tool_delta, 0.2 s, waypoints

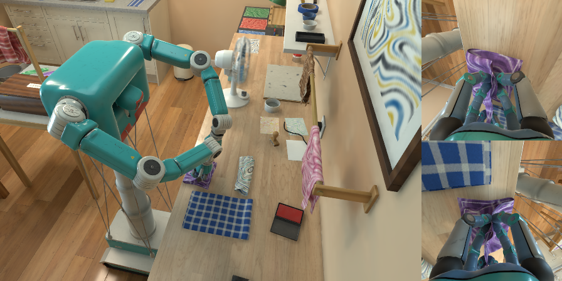R -62 1041 873, -28 95 15, -49 -28 83, 3, tips 0 -8 121, 9 0 121, 0 8 121, -9 0 122. L -23 1038 993, -32 95 -3, 78 28 55, 7, tips 0 11 121, 8 0 121, 0 -9 121, -10 0 121. Base. Camera 2011, 0 69 73, 100 1 0

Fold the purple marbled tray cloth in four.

R493492507497502500497t500507496i487500493m500488493r512500493 L493508507503503500493t500499500i498500498m500503498r505500498 B500500500
